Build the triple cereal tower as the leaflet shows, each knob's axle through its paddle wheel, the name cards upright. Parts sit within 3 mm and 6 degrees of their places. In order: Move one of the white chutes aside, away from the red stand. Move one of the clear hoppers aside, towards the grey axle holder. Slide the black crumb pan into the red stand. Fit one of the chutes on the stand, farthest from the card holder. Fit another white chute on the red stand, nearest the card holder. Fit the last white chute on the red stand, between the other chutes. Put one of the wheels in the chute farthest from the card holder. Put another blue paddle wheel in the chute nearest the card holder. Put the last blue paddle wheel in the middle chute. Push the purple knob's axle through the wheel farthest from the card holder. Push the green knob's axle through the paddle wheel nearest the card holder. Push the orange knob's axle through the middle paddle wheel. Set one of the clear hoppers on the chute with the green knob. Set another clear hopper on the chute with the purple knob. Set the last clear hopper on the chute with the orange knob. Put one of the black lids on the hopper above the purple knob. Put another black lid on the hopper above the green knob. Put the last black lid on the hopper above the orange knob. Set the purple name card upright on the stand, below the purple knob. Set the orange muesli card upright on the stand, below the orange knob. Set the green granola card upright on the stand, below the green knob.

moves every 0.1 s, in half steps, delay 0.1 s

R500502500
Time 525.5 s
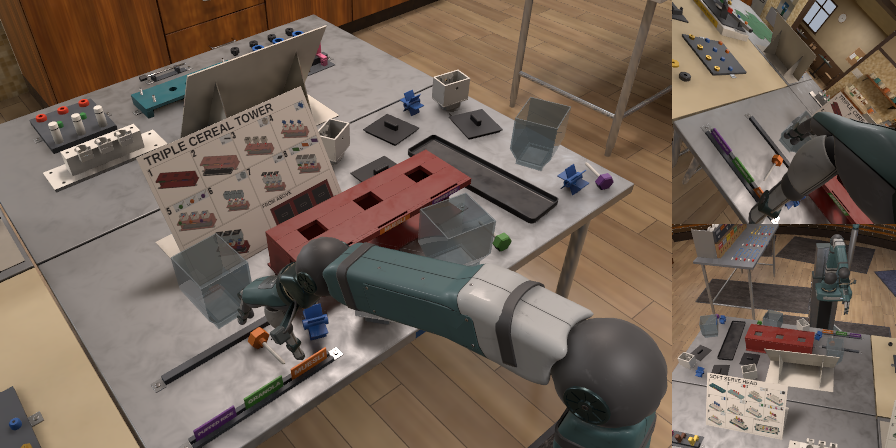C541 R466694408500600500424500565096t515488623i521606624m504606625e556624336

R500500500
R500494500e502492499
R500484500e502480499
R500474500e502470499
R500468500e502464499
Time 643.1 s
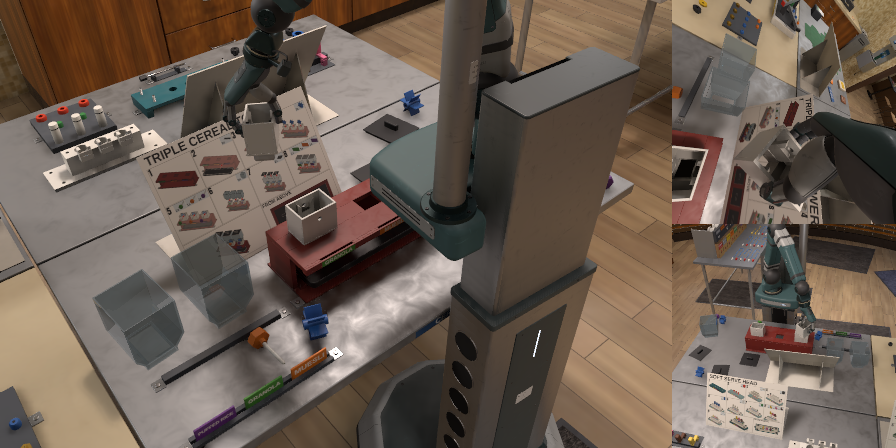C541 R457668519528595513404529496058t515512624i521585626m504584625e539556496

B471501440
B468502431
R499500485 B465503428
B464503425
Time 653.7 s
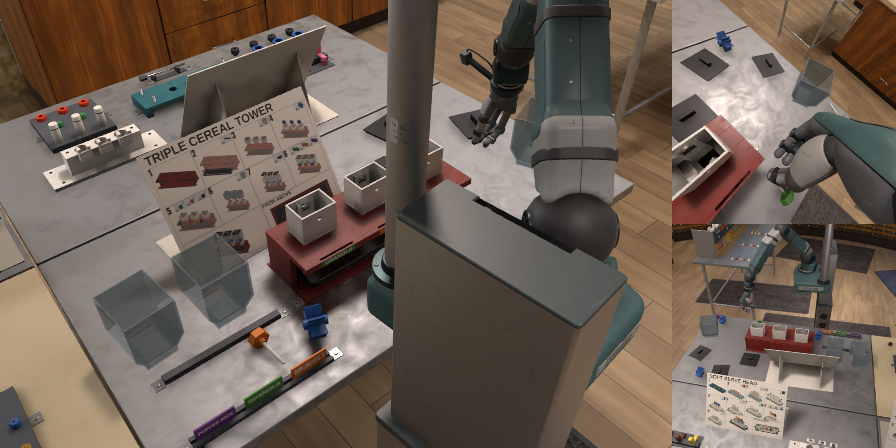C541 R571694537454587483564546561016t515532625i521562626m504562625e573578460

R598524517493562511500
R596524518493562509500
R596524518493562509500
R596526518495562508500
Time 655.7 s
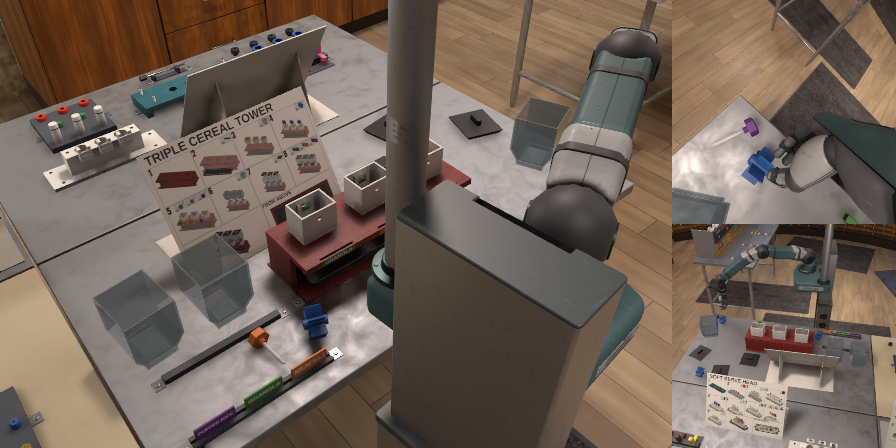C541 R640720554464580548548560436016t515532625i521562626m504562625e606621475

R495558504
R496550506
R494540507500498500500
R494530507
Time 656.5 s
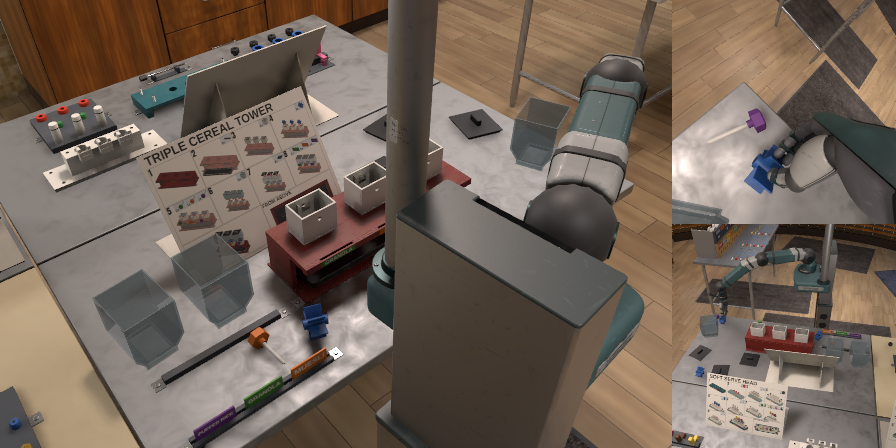C541 R637735556463580547549560437016t515532625i521562626m504562625e605634477

hold
hold
R500502500500498500500t500505500i500494500m500495500
hold
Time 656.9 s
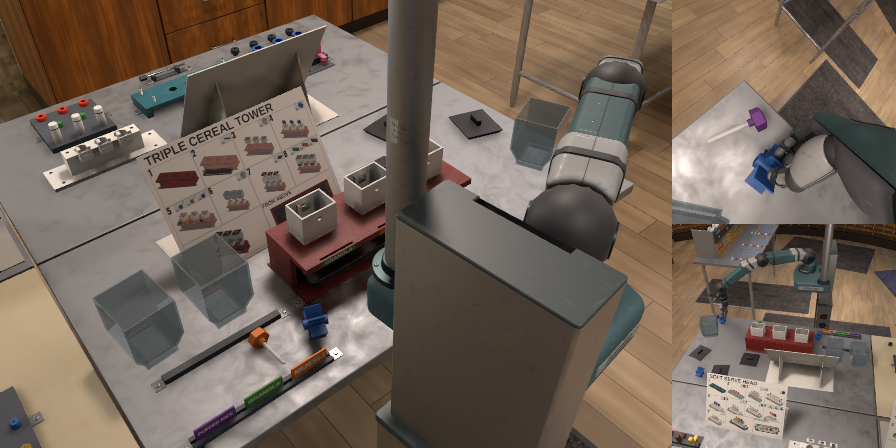C541 R637735556463580547549560437015t515532625i521562626m504562626e605635478

Rt500505500i500494500m500494500
Rt500505500i500494500m500494500
Rt500505500i500494500m500494500
Rt500505500
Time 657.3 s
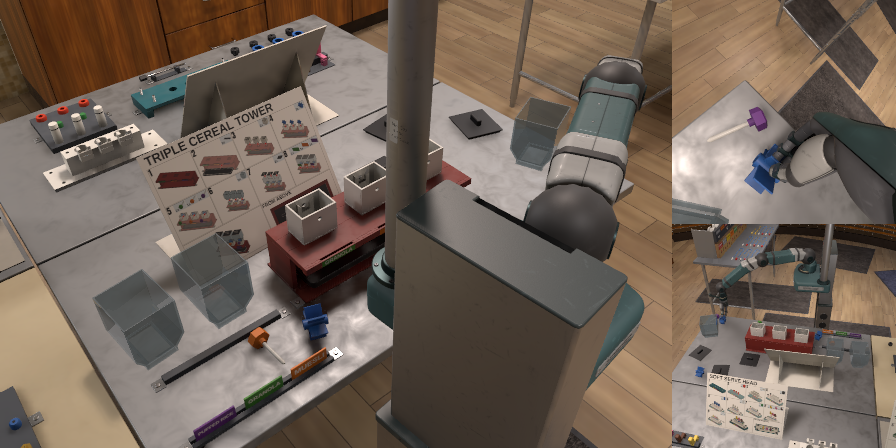C541 R637735556462580547550560437002t515538625i521555626m504554626e605635478

R500492500t500504498i499497498m500499498
R503476501t501508496i499495497m501498498
R503462501t501511496i499494497
R500460500t501510497
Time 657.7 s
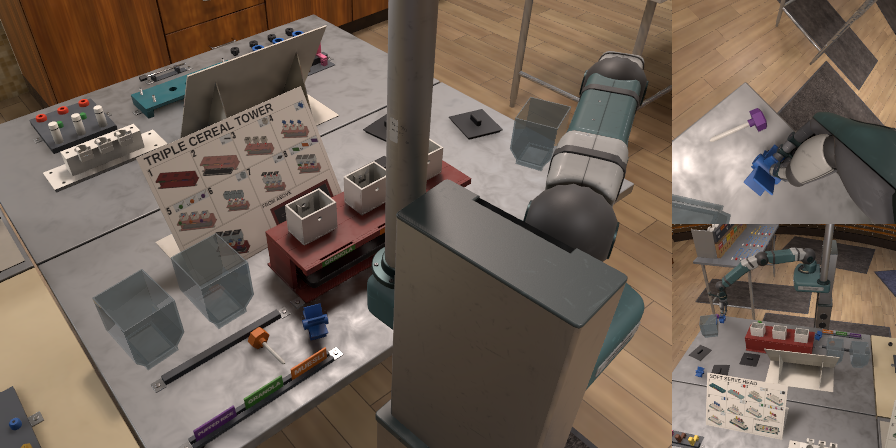C541 R637732557462580547550560438000t515539624i521553625m504553625e605633477

R500468500m500497499
R500486500t500508497m500496498
hold
hold
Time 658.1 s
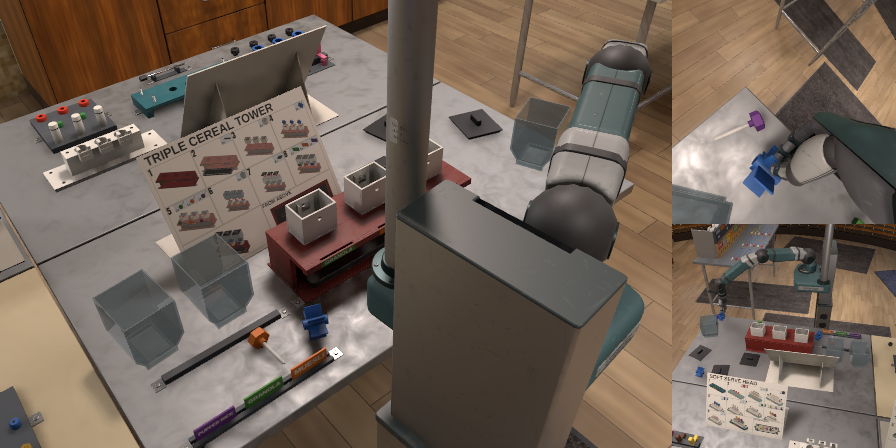C541 R637726557462580547550560437000t515539624i521553626m504554625e605628477

hold
R475484490502488499500
R446466481502476499500
R420448478502464499500
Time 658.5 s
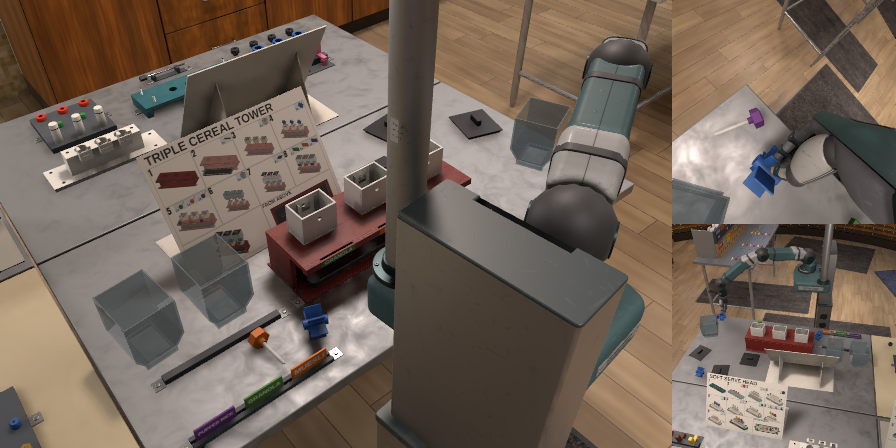C541 R634724556460580545553560441000t515539624i521553626m504553625e604625477

R406442481500456500500
R398438489502452499500
R393436493502450499500
R392436495502448499500
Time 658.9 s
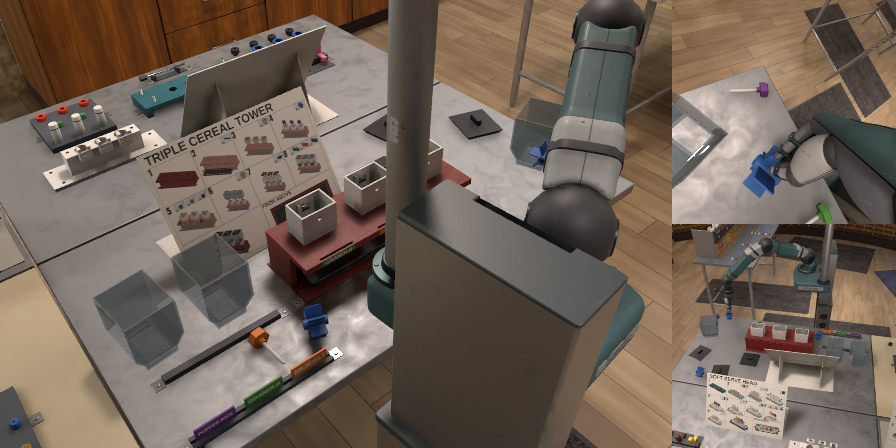C541 R614712552449580533569561460000t515539624i521553626m504553625e596606475

R395436498500448500500
R393436499502448499500
R393434499502446499500
R392434497502446499500
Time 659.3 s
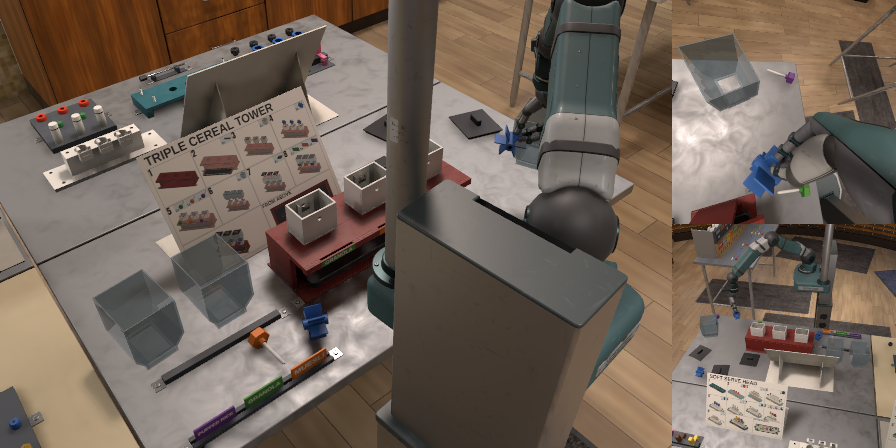C541 R592699550441580513579560489000t515539624i521553626m504553625e585593471

R392436497501446497500
R389440498501446497500
R386446497501444497500
R383454496501444497500
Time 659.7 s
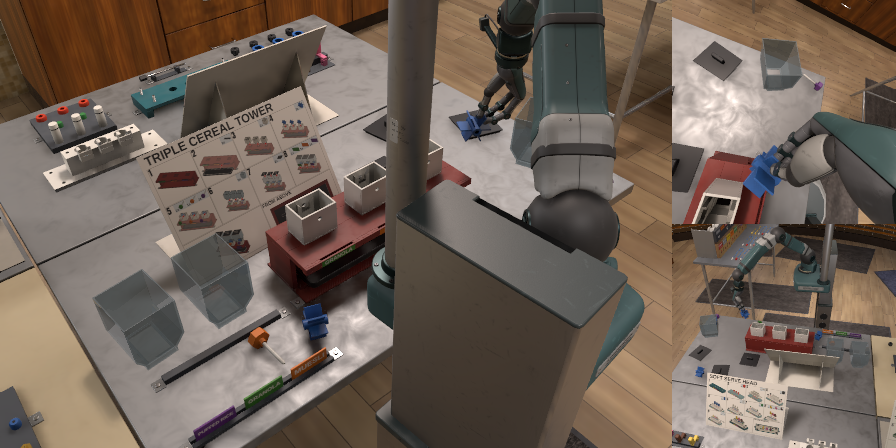C541 R569686549442581491578559521000t515539624i521553626m504553625e574585467

R385466495504446499500
R396482496504452499500
R415502495502462499500
R445528497500476500500
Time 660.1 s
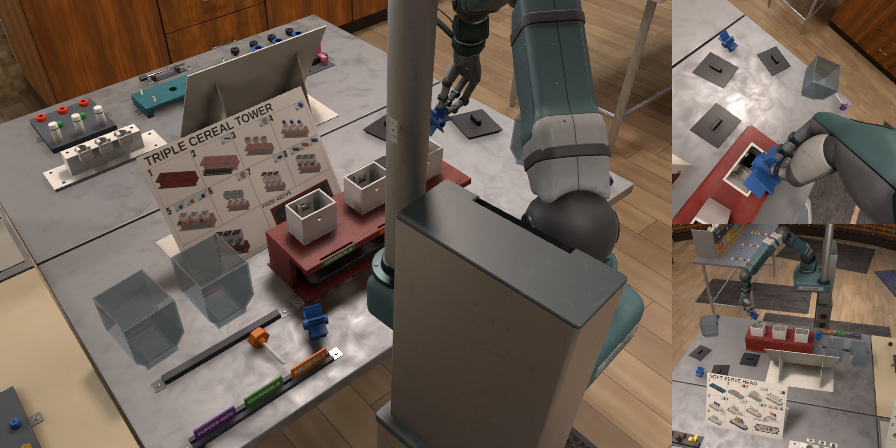C541 R548680547449582473566557549000t515539624i521553626m504553625e564582465

R471548498500486500500
R489556498
R497552499
R500532500
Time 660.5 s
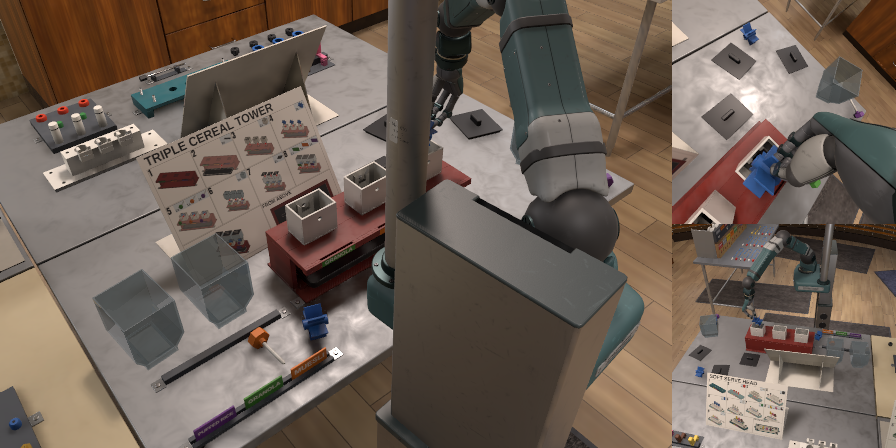C541 R542689547452582468562557554000t515539624i521553626m504553625e560586468

hold
hold
hold
R501506502498500501500
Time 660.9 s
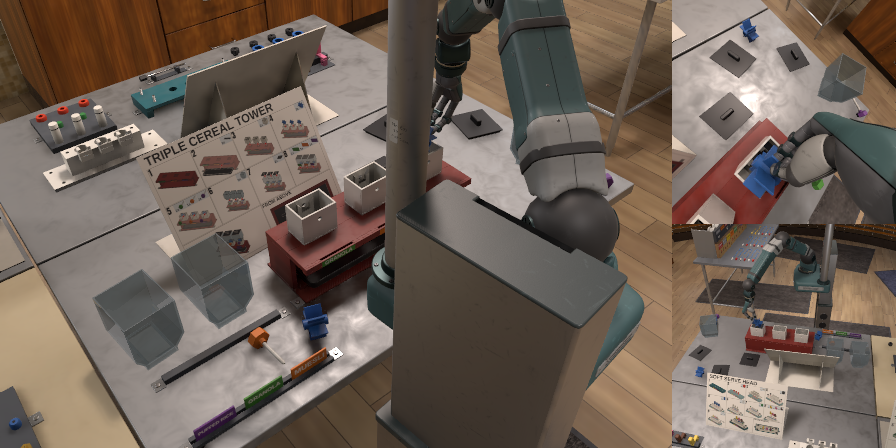C541 R542691547452582468562557554000t515539624i521553626m504553625e560588469

R501512504496498500500
R501518504496498500500
R501520502
R502516499
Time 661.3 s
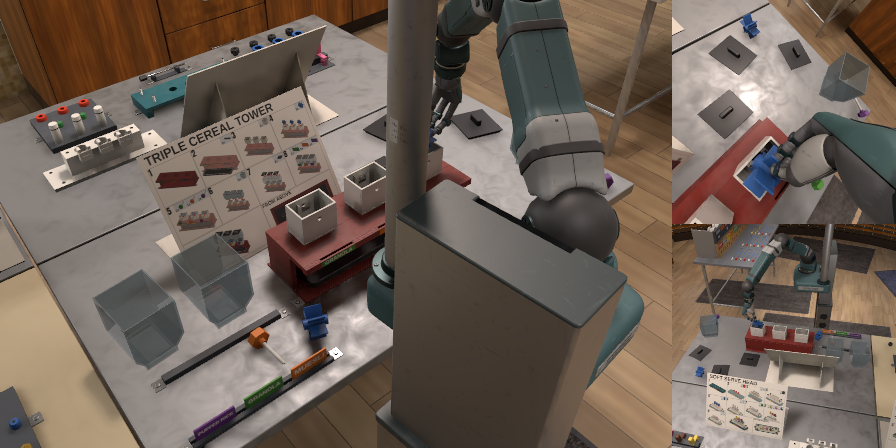C541 R542694547453581466562558554000t515539624i521553626m504553625e560590471

R501512497t502508498m500497499
R501506497
R501504497
R501506497
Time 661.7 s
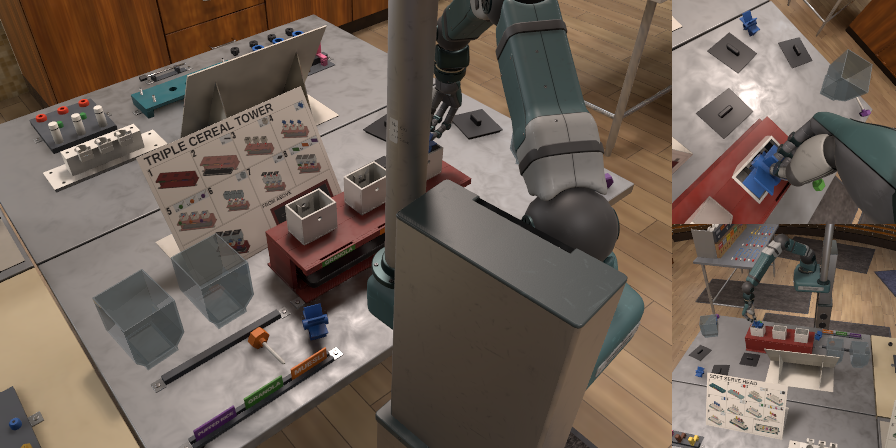C541 R542695547453581466562558553000t516539624i521553626m504553625e560591471

R502508499498500501500
R501512502493500498500
R500514504489500498500
R498518505487500499500
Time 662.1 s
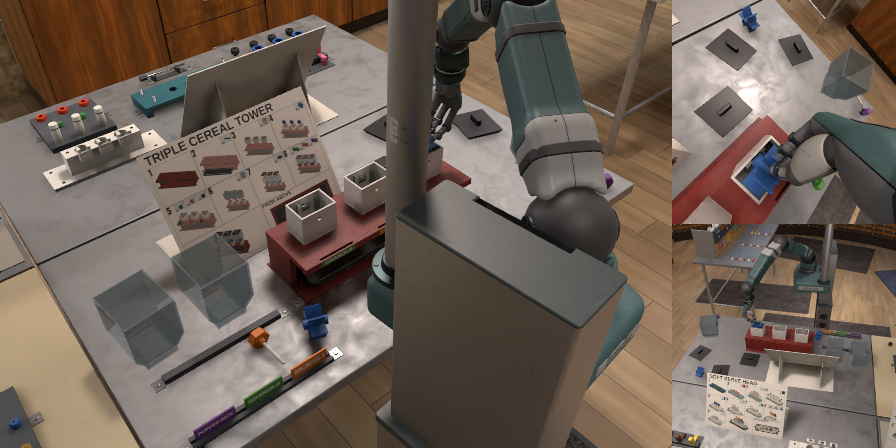C541 R542697547453581464562559552000t516539624i521553626m504553626e560592472

R498518505487500499500
R499514503
hold
hold
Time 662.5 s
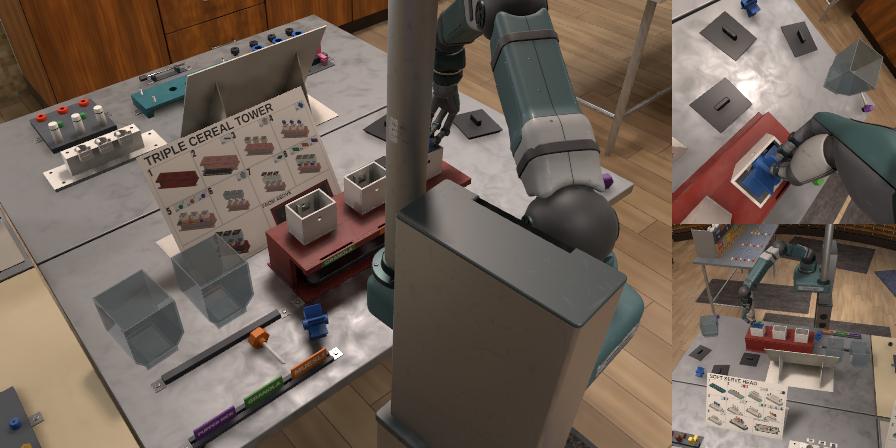C541 R542700548454578458562562547000t516539624i521553626m504553626e559599476

hold
Rt500504499i500497499m500499499
Rt500501500i500499500m500499500
Rt500498500i500502500m500502500
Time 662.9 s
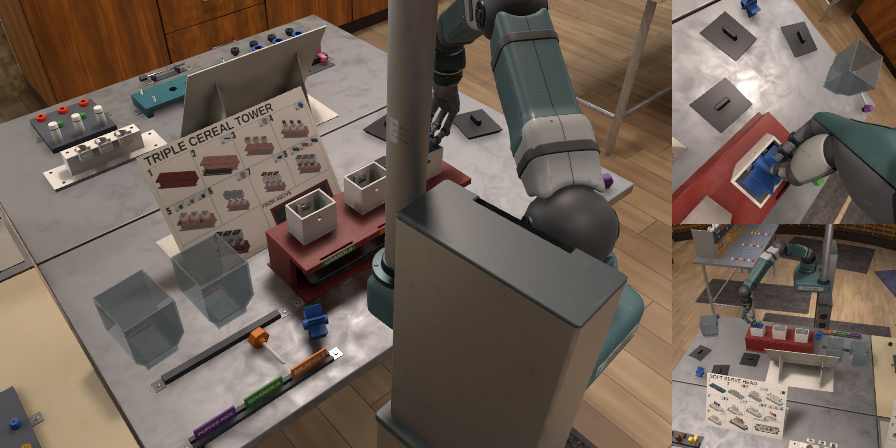C541 R542700548454578458562562547000t516539625i521554626m504554626e559599476

Rt500496500i500504500m500504500
Rt500494499i500507499m500507499
hold
Rt500498500i500503500
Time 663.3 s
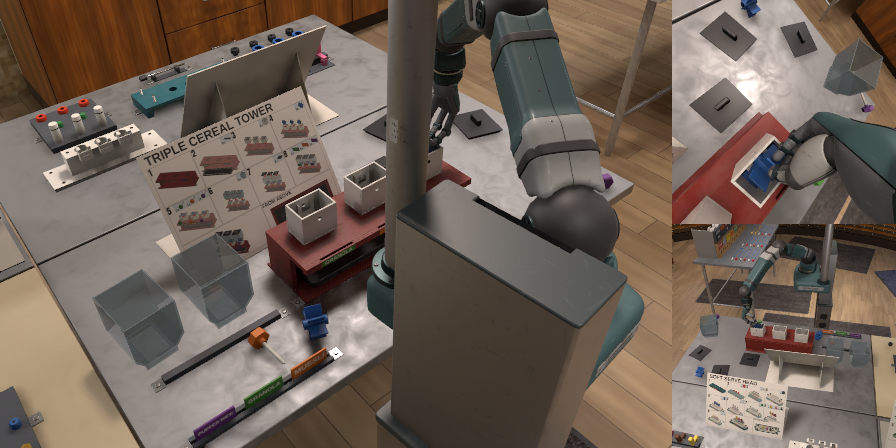C541 R542699548454578458562562547009t515534624i521559625m504558625e559599476

Rm500503501
R503496501
R506486504500502500500
R508472505
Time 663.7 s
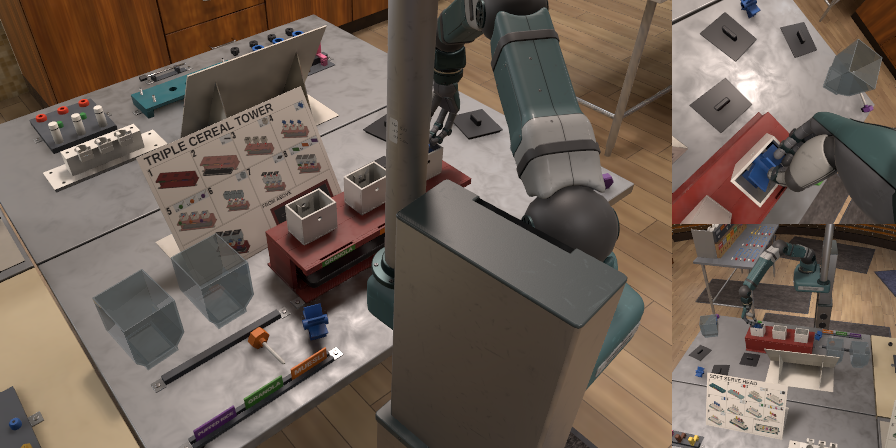C541 R542699548454578458562562547013t515533624i521561625m504561625e559599476

R506462504
R503454501m500499500
R502448499
R502458499
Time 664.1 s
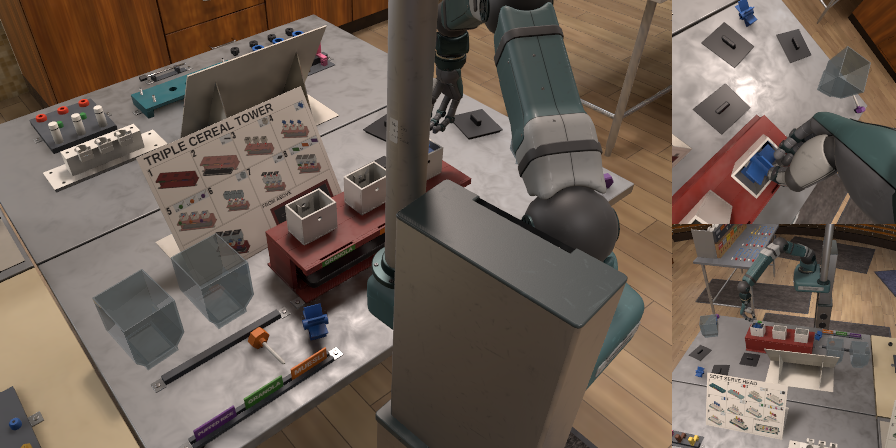C541 R543690549453578459563562547013t516533624i521560625m504561625e560595474

R500478500
hold
hold
hold
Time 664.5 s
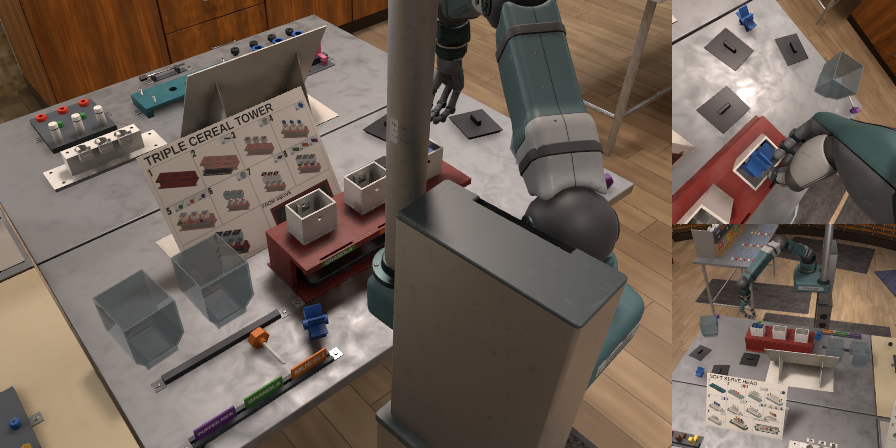C541 R543686549453578459563562547013t515533624i521560625m504560625e560593473

R493500492500490500500t500498500i500502500m500502500
R484498485500478500500
R474494475501466502500
R465492468501456502500
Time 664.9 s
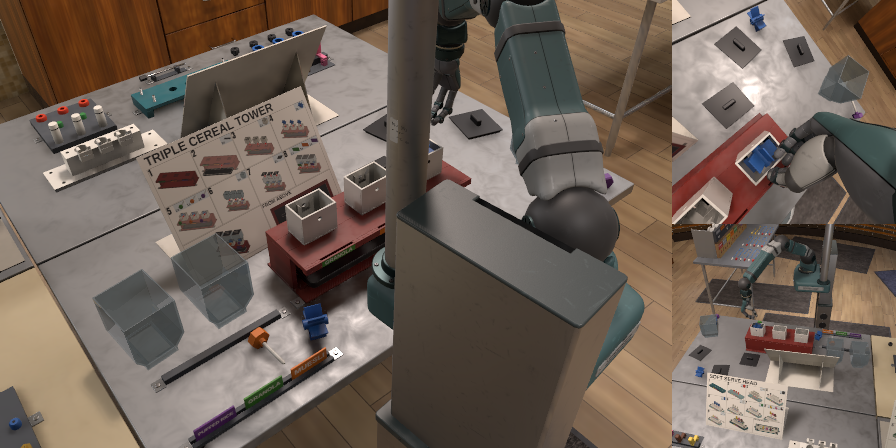C541 R541685547457578454557563553016t515531624i521562625m504562625e560592472

R458490462501446502500
R456492461501442502500
R459492464501448502500
R467494467501456502500
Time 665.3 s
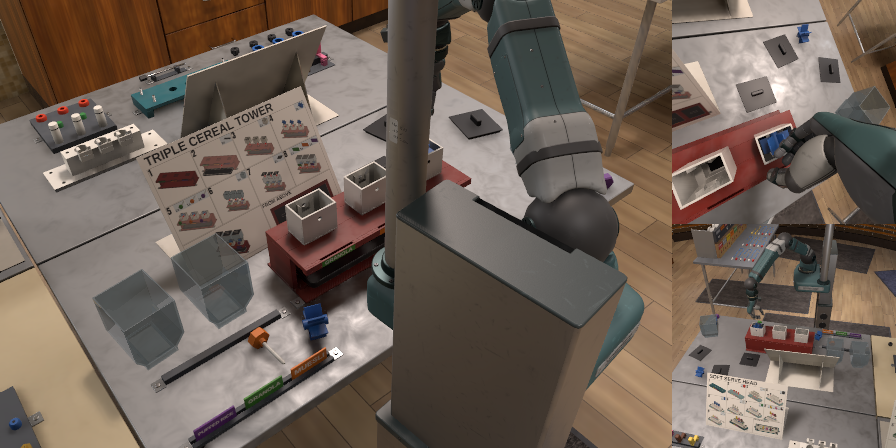C541 R533683539476578442533563571016t515531624i521562626m504562625e556588469

R476494475500466500500
R483498483498476501500
R490500491500488500500
R497500497500496500500
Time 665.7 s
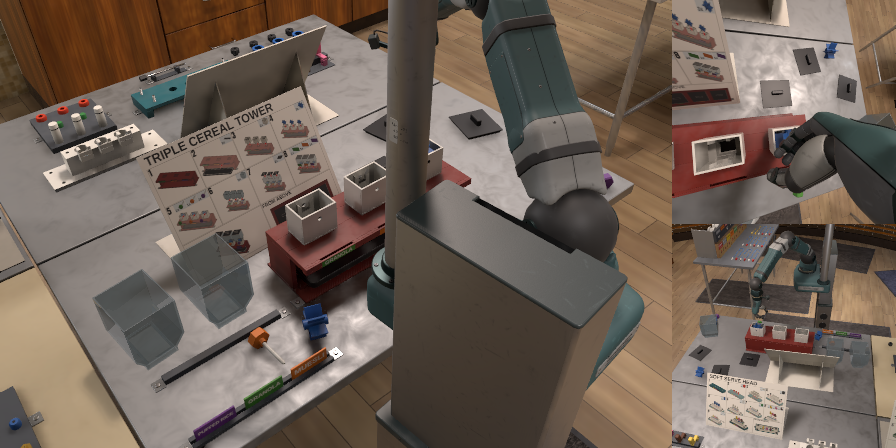C541 R529682534489578438516563576016t515531624i521562626m504562625e553586466

hold
R502502499
hold
hold
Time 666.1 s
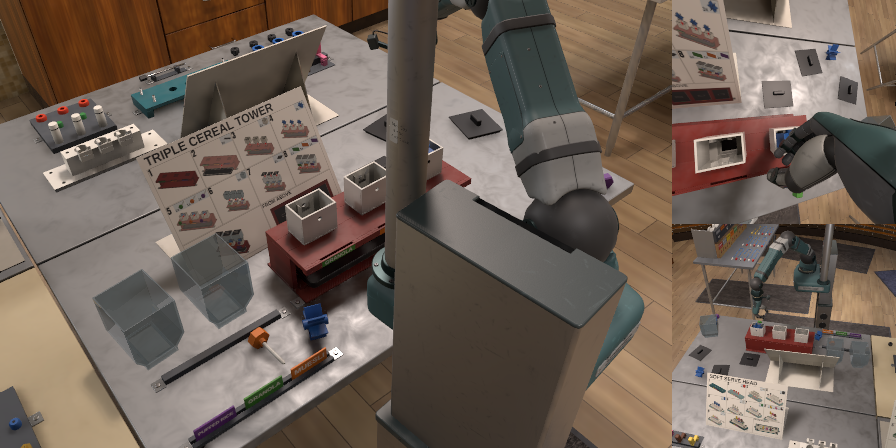C541 R529682534489578438516563576016t515531624i521562626m504562625e552585466

B503500504
B513500515
B528501531
R501504504 B543502547
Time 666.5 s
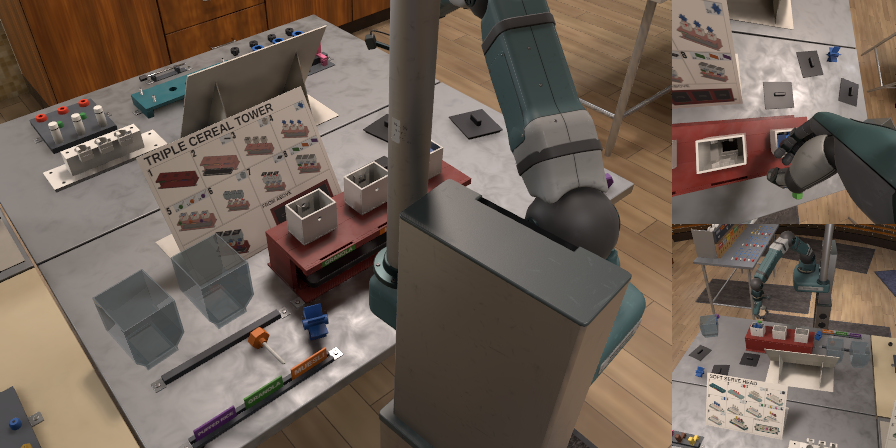C541 R527682535491578438514563577016t515531624i521562626m504562625e553585467

R501504504 B554503559
B560503566
R497502499 B563504570
B562504569
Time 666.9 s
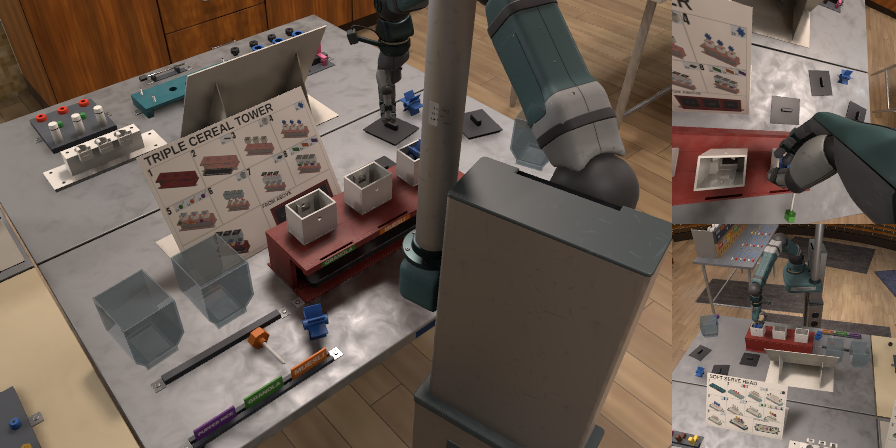C541 R518682545501578437501563578016t515531624i521562626m504562625e554586480

B557503562
B547502551
B534502538
R521480465 B518501522
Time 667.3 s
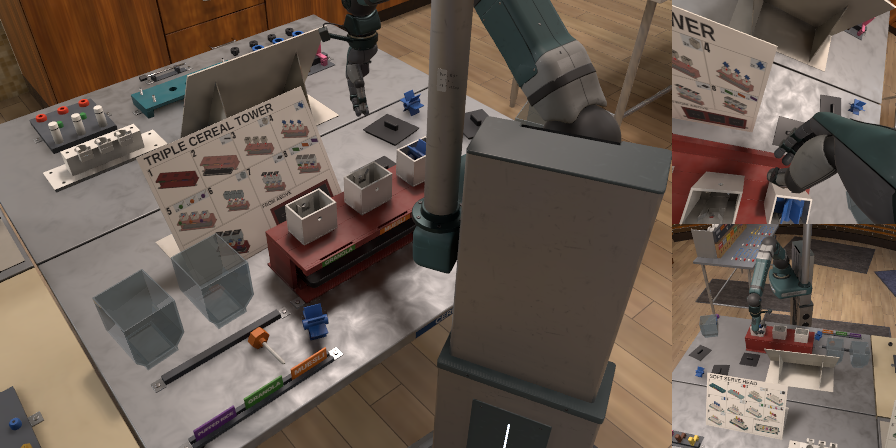C541 R505684555513577437488564576016t515531624i521562626m504562625e556581492

R516492486 B507501508
B503501507
B506501517
R497502497 B510501528
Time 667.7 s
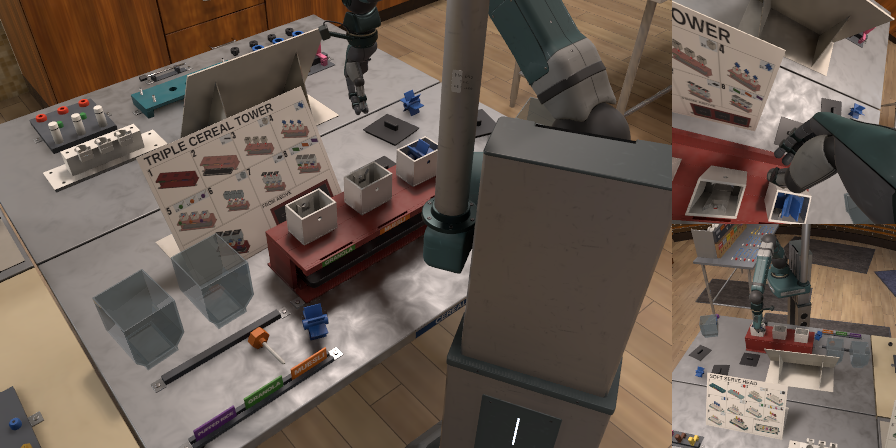C541 R504682553514578439485563576016t515531624i521562626m504562625e556579495

B514501537
B517501545
R498502494 B520502553
B523502561
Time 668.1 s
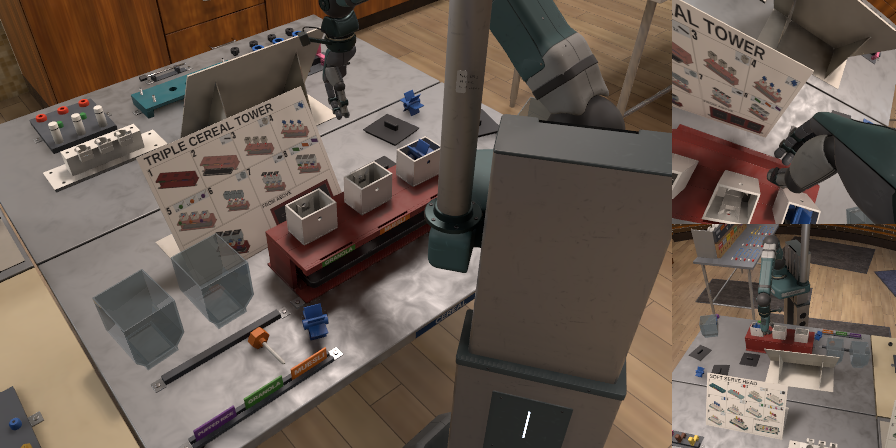C541 R493682548521578441476563574016t515531624i521562626m504562625e552579496

B526502566
B528502571
B529503576
R500500496 B530503581
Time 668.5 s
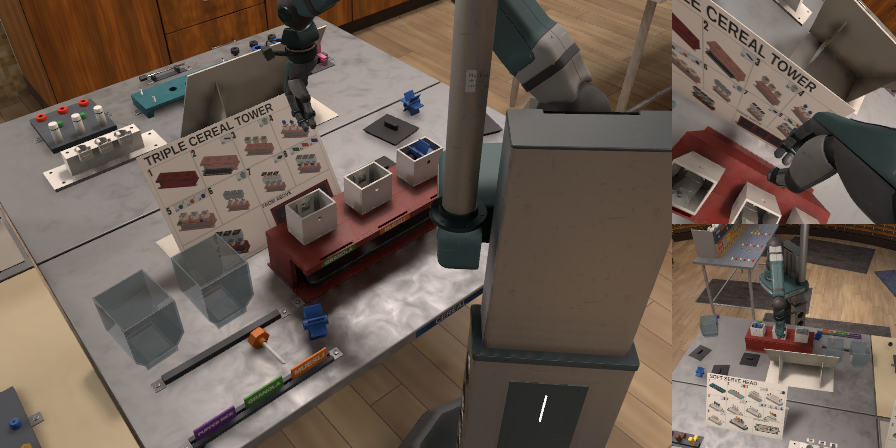C541 R475682538533578446462563568016t515531624i521562626m504562625e544579498

B531503582
B532503582
B532503584
R479510495501498497500 B532504584
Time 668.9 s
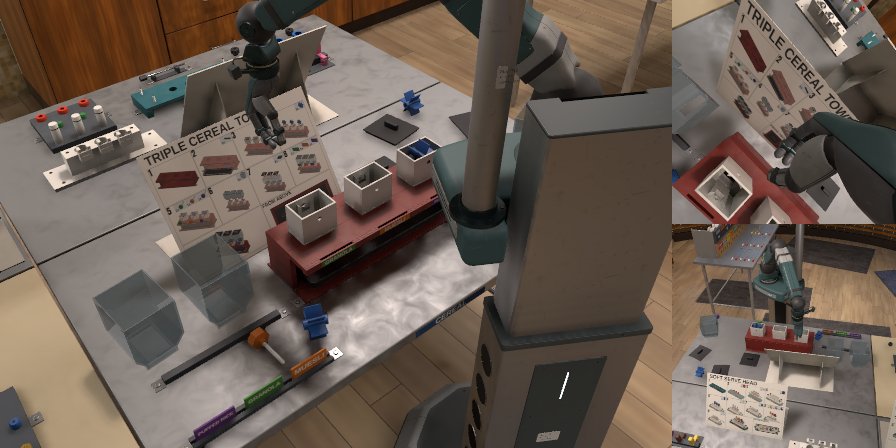C541 R461680520544578455446563556016t515531624i521562626m504562625e532580498

B531504581
B529503577
R511494502 B527503570
B525503565
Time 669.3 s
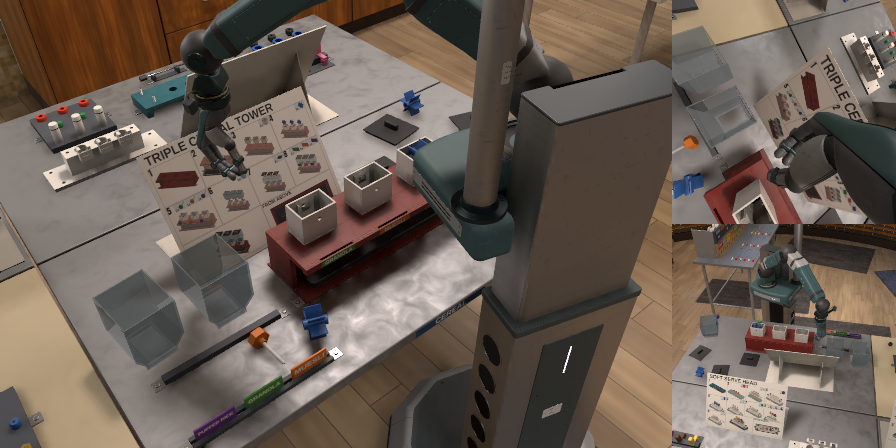C541 R443683498555577467435564541016t515531624i521562626m504562625e518584495

B523503558
B521502551
B518502544
R505498502 B514502535
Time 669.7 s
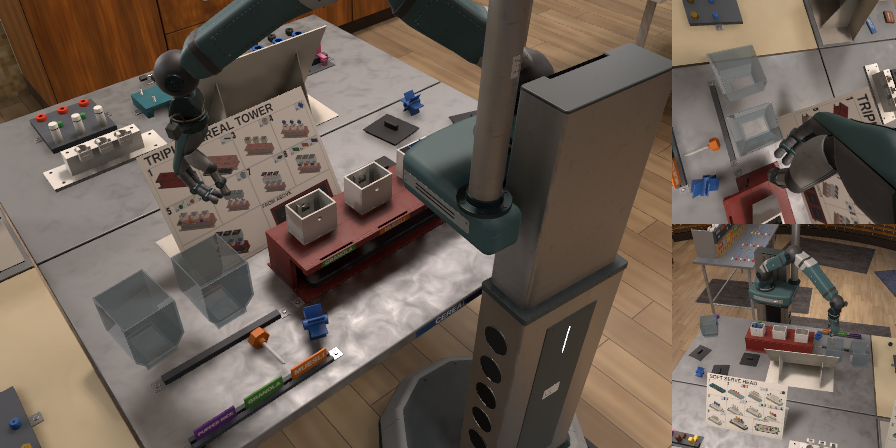C541 R436682481560577478428564529016t515531624i521562626m504562625e511584490

R506498504 B510502527
R503502501503502501500 B507502520
B504501510
hold
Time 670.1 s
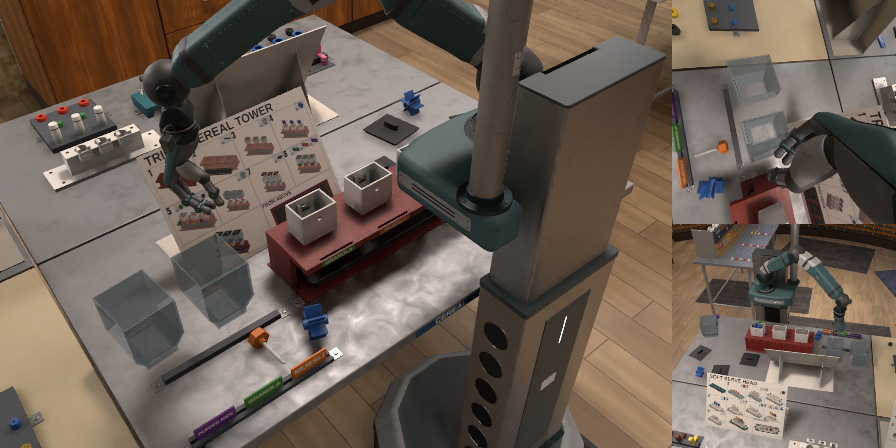C541 R435682474561577481426563524016t515531624i521562626m504562625e507584489

hold
hold
hold
R511506494503490501500 B500500500
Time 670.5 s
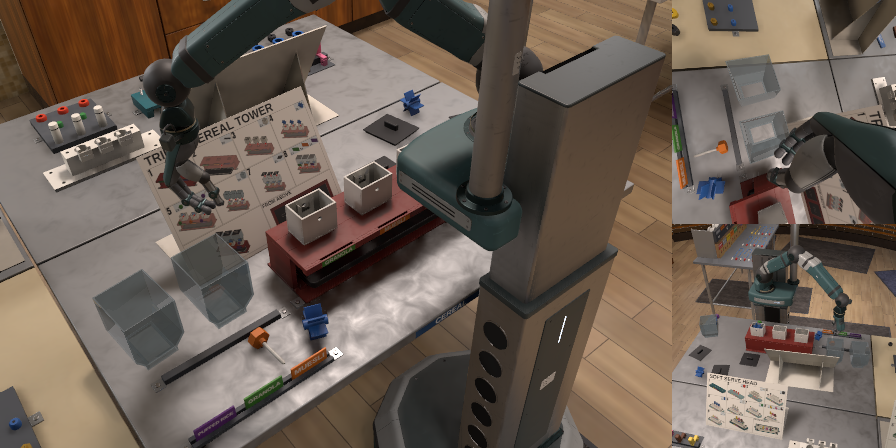C541 R435682475560577481426563524016t515531624i521562626m504562625e507584489

R520512491503478501500
R529518481501464502500
R535524474501454502500
R543528467501444502500
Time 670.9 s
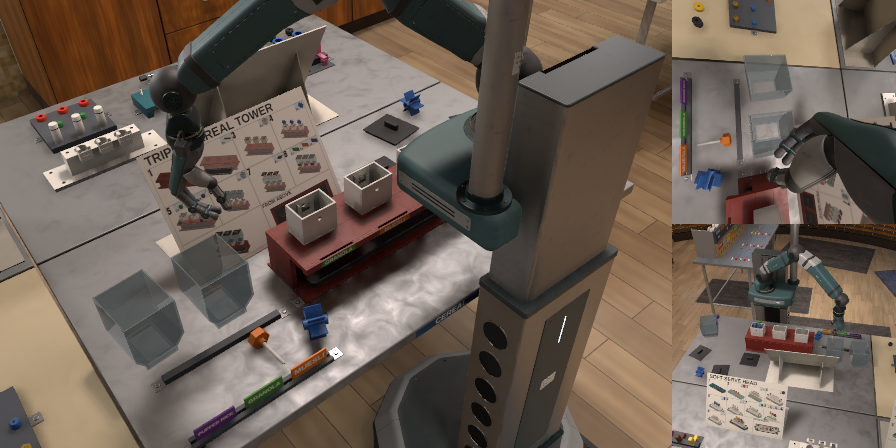C541 R439685473562578492423563510016t515531624i521562626m504562625e508583488

R549530465501440502500
R551530464501438502500
R551530466501438502500
R550530467501438502500
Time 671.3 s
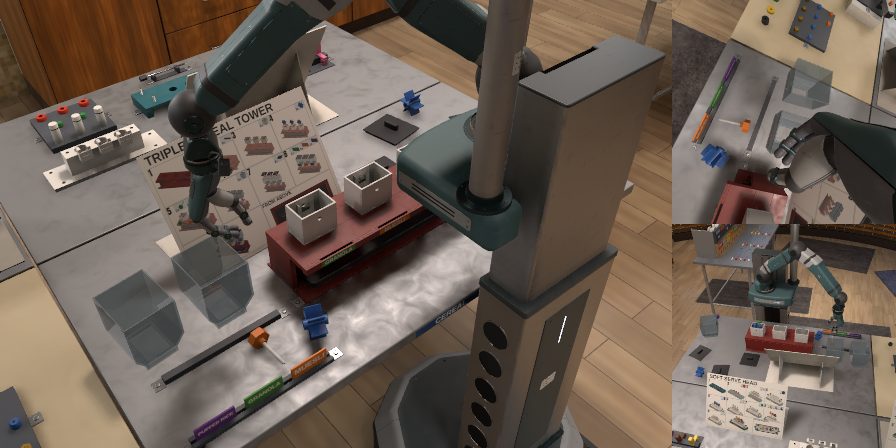C541 R448690467559579517425562476016t515531624i521562626m504562625e511581483

R550530467503440501500
R550528467503440501500
R551528466501438502500
R551528466501438502500
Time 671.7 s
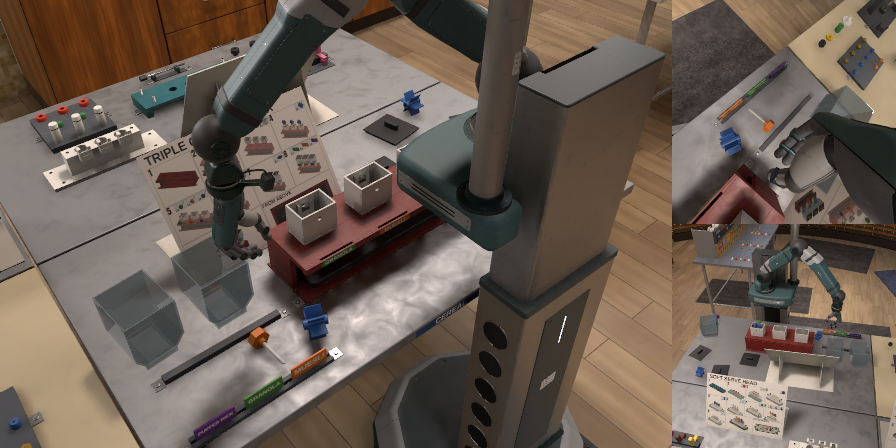C541 R458696461546579540442561446016t515531624i521562626m504562625e513580478

R550530469501438502500
R550530469503438501500
R551530471503440501500
R551532471501440502500
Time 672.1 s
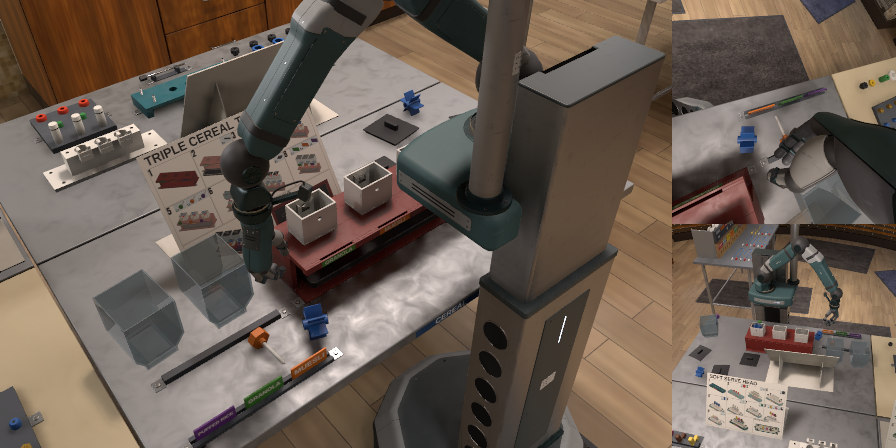C541 R467702455524580555471560425016t515531624i521562626m504562625e517579473

R552532472501438504500
R552532472501438504500
R548530474501442502500
R542534476503450501500
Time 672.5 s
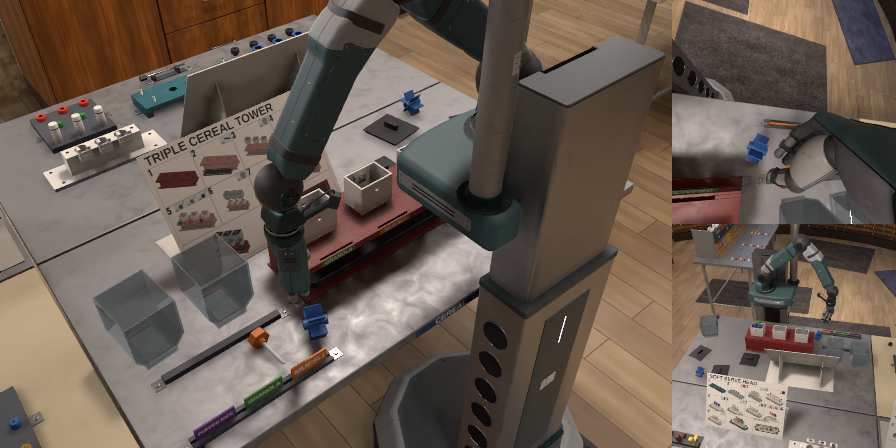C541 R476708450497581559505559419016t515531624i521562626m504562625e520578467

R534540481503460501500
R523552487503474501500
R512556493501486504500
R505540496
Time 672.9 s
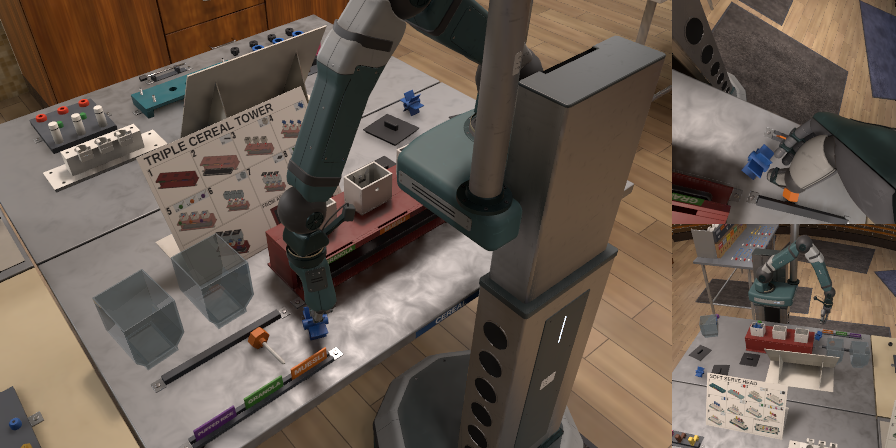C541 R481717447482581556525559423016t515531624i521562626m504562625e520581462

R504516499503498501500
R502502499503500501500
hold
R501506497
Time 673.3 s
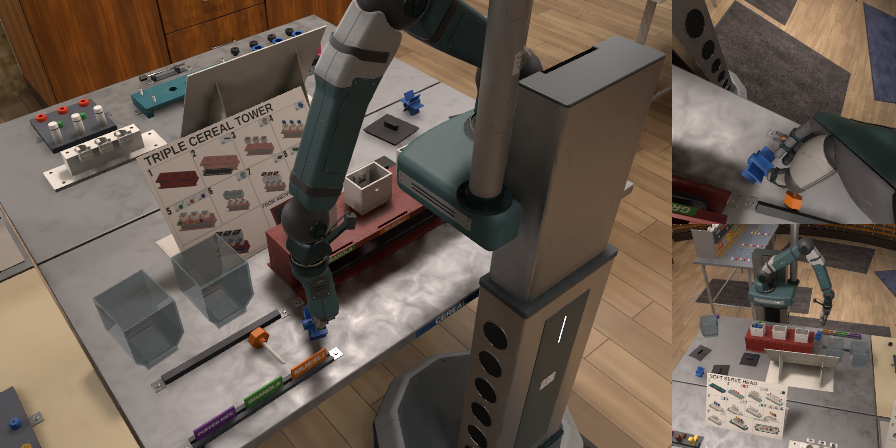C541 R482720447481581556526559423016t515531624i521562626m504562625e518584460

R501524497
R500544500
R499554503
R500552504503502501500
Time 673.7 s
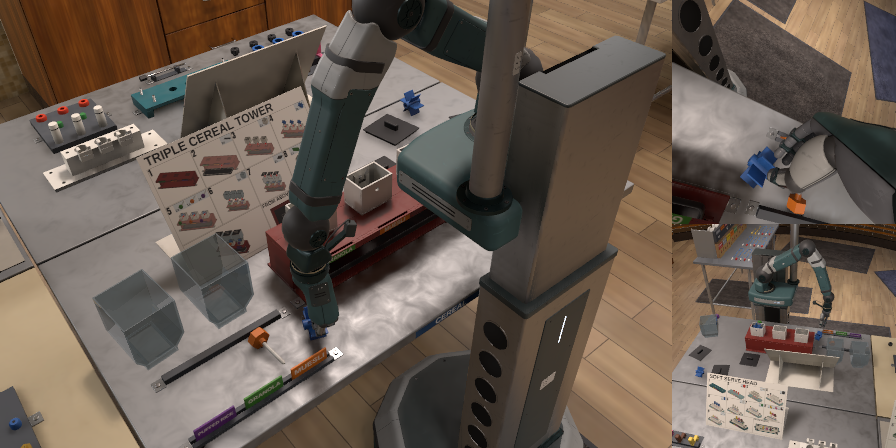C541 R481726447481581556525559423016t515531624i521562626m504562625e516587459

R500540506
R500528506
R498522507501502504500
R498520507
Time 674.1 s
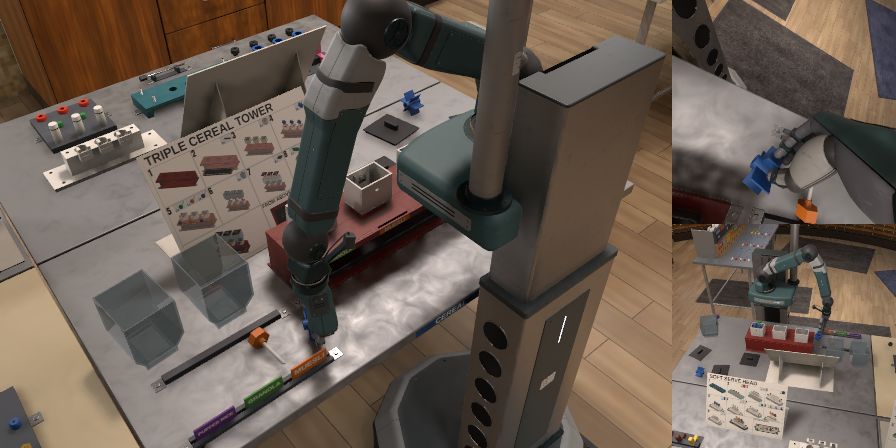C541 R481733448482581556525559423016t515531624i521562626m504562625e512593457

R500514504503502501500
hold
hold
hold
hold
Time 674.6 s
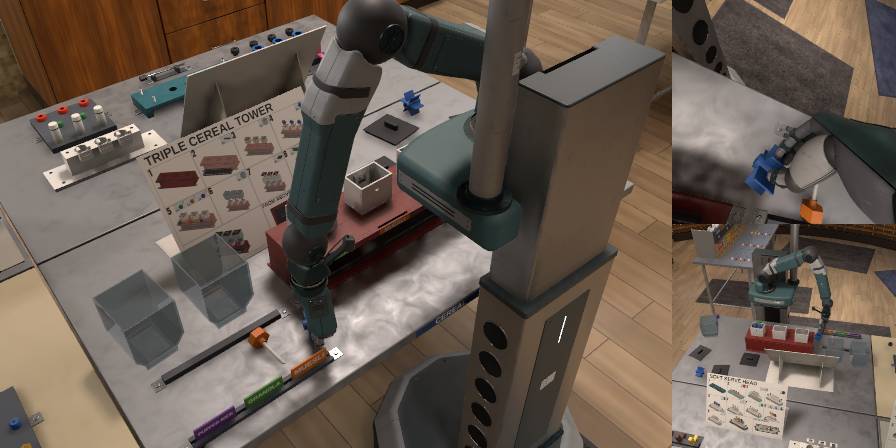C541 R481735449483581557524559423016t515531624i521562626m504562625e510595457

Rt500506500i500495500m500495500
hold
Rt500506500i500494500m500495500
Rt500505500i500494500m500495500
Rt500505500i500494500m500495500
